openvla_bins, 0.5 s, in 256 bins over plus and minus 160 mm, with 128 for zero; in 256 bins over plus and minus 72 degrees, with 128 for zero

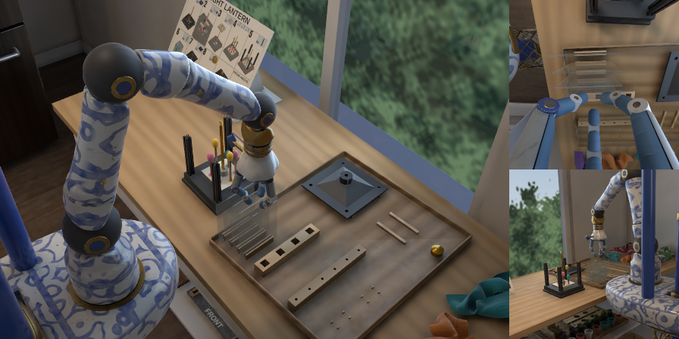R 7 65 1343, 0 72 69, 99 -11 12, 22, tips 0 -19 147, 16 10 147, -17 9 147. Base. Camera 1135, 0 -73 -68

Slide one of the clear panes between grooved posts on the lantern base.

128 138 125 128 126 126 41 128 128 128 128 128 128 128 128 128 128 128 128
